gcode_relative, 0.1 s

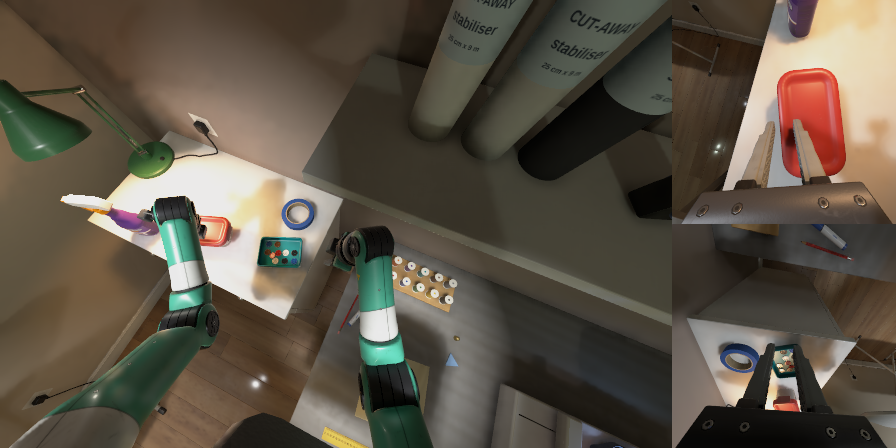R 374 93 128, -1 35 -94, -100 -6 -1, 26. L 265 492 87, -12 35 -93, 94 33 0, 26. Base. Camera 251 22 737, 33 14 -93, 40 -92 0

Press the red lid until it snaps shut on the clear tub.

G4 P0
